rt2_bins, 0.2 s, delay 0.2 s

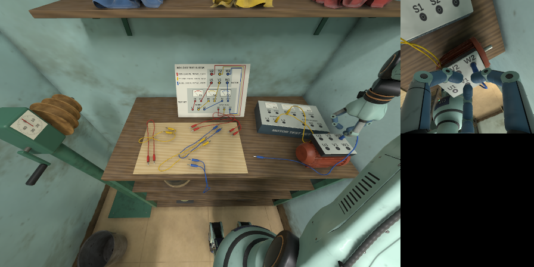R 377 -377 1094, -11 -9 -99, -85 -50 14, 17, tips 0 -17 131, 14 8 132, -14 9 132. Base. Camera 47 209 1521, 60 -1 -80, -1 -100 0

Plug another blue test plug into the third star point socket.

0 116 159 116 121 105 154 221 128 128 128 129 129 129 128 128 128 128 128 128
